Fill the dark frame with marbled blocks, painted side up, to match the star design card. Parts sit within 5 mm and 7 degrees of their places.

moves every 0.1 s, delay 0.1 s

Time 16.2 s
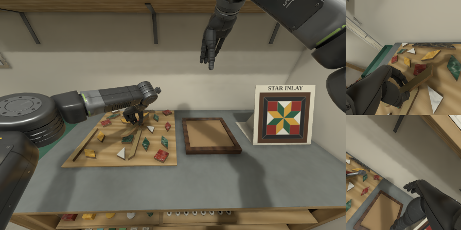C534 R529518361500600500501500600096t515488623i521606624m504606625r487607622l472604602e576511288 L452594372499600500588500452016t515469624i524438625m506438625r490458556l478459551e422537301 E500526

B511501423
B511501422
B511501422
B510501427
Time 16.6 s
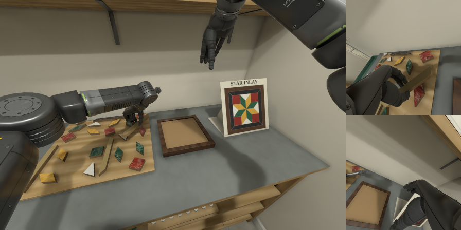C534 R529518361500600500501500600096t515488623i521606624m504606625r487607622l472604602e576511288 L452594372499600499588500452016t515469624i524438625m506438625r490458556l478459551e422537301 E500526

B509500435
B508500443
B507501454
B505501466
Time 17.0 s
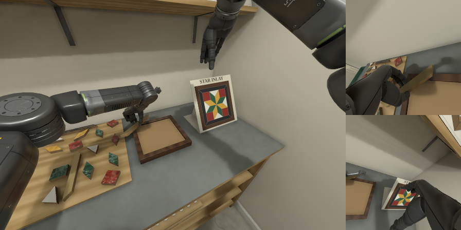C534 R529518361500600500501500600096t515488623i521606624m504606625r487607622l472604602e576511288 L452594372499600499588500452016t516469624i524438625m506438625r490458556l478459551e422537301 E500526

B503500480
hold
hold
hold
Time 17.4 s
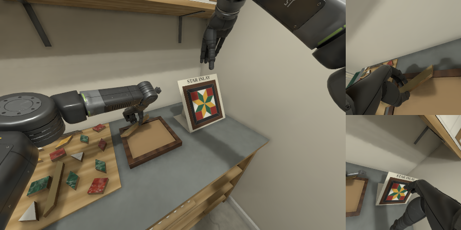C534 R529518361500600500501500600096t515488623i521606624m504606625r487607622l472604602e576511288 L452594372499600499588500452016t516469624i524438625m506438625r490458556l478459551e422537301 E500526

hold
hold
hold
hold
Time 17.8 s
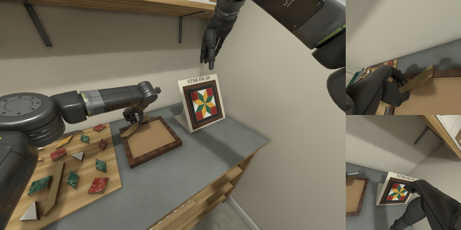C534 R529518361500600500501500600096t515488623i521606624m504606625r487607622l472604602e576511288 L452594372499600500588500452016t516469624i524438625m506438625r490458556l478459551e422537301 E500526

hold
E504501
E523506
E554514
E587522
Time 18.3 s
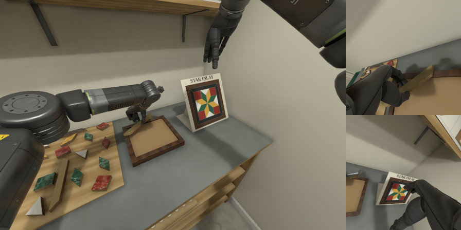C535 R535518360500600500505500600096t515488623i521606624m504606625r487607622l472604602e578511285 L458593374499600500585500448016t516469624i524438625m506438625r490458556l478459551e425537304 E503526

E609528
E611529
E593524
E559515
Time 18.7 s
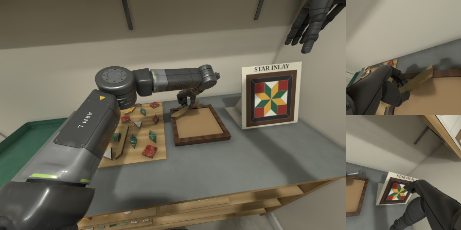C540 R586516334500600500546500589096t515488623i521606624m504606625r487607622l472604602e595509248 L522592379499600500557500418016t516469624i524438625m506438625r490458556l478459551e463535329 E527533

hold
hold
Lt501481493m500511495r500499499
hold
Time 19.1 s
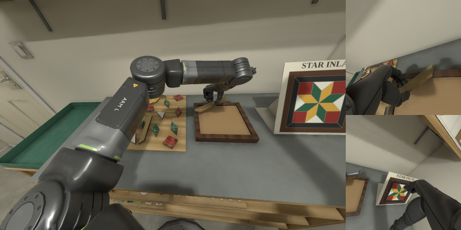C541 R601515321500600500558500581096t515488623i521606624m504606625r487607622l472604602e597509235 L544591374499600500544500410016t516469624i524438625m506438625r490458556l478459551e478534333 E536535

hold
hold
L501499500500502500500
L503500502500505500500
L507500507500509500500
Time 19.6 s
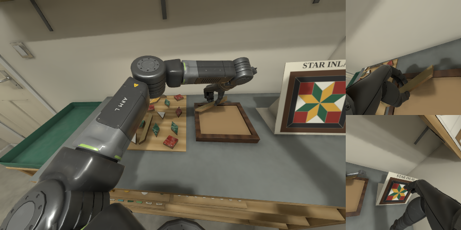C541 R601515321500600500558500581096t515488623i521606624m504606625r487607622l472604602e597509234 L545591374499600500543500410016t515469624i524438625m506438625r490457556l478459551e478534333 E536535

L510499510500513501500
L511498511499516502500
L511498509499518503500
L509498508500519503500
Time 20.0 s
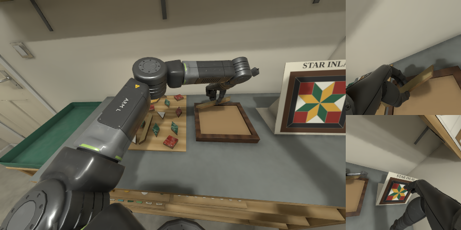C541 R601515321500600500558500581096t515488623i521606624m504606625r487607622l472604602e597509234 L548591378497600499527500404016t515469624i524438625m506438625r490457556l478459551e479536333 E536535

L507499505500519503500
L504500504500516502500
L503502503500514502500
L502503502500510501500e498501501
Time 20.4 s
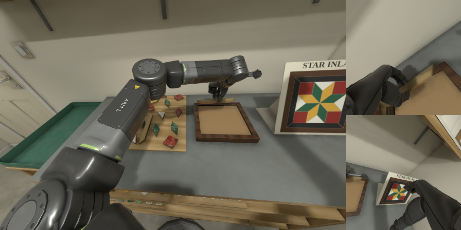C541 R601515320500600500558500581096t515488623i521606624m504606625r487607622l472604602e597509234 L551591381493600500502500400016t515469624i524438625m506438625r490457556l478459551e478537334 E536535

L502504501500507501500
hold
hold
hold
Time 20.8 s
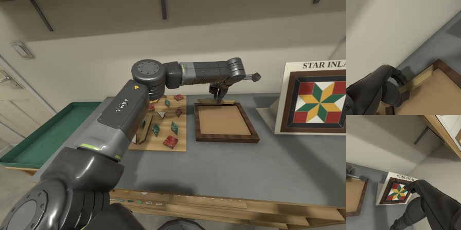C541 R601515321500600500558500581096t515488623i521606624m504606625r487607622l472604602e597509234 L552593382491600500491500400016t515469624i524438625m506438625r490457556l478459551e478537334 E536535

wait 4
L499502497500501500500
L499505496500502501500
L499510497500502501500
L500511498
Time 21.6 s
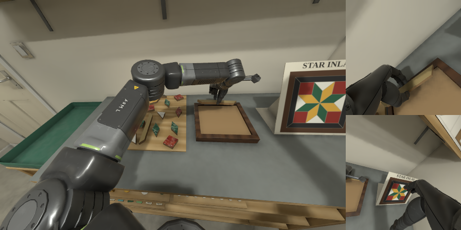C541 R601515321500600500558500581096t515488623i521606624m504606625r487607622l472604602e597509234 L552594381491600501490500401016t515469624i524438625m506438625r490457556l478459551e477537334 E536535

L503509499
L505504500
L506501501
L506500501500499499500
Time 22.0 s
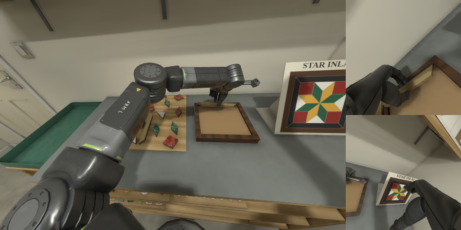C541 R601515321500600500558500581096t515488623i521606624m504606625r487607622l472604602e597509234 L553598381490600501489500401016t515469624i524438625m506438625r490457556l478459551e479540334 E536535

L503500500500499498500
L500501499500500496500
L499502499500500495500
L499503499499500496500t501486496i499506498m499509496
